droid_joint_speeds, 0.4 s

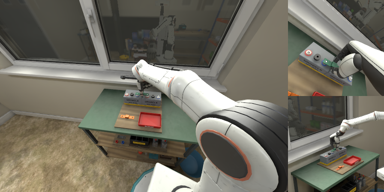R joints -47 12 96 -39 49 32, 527 438 150, 0 0 -100, 95 30 0, 7, tips 21 47 177, 23 87 178, 9 62 92, -14 58 82, -30 58 74. Torso joints 353. Camera 16 192 644, 66 30 -69, 41 -91 0

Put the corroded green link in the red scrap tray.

[0.00, -0.01, -0.05, 0.01, 0.06, -0.05, 1.00, 0.000, 0.003, 0.001, 0.000, 0.000, 0.000, 0.000, 0.002, -0.002, -0.002, 0.003, -0.001, 0.000, 0.000, 0.000, 0.000]
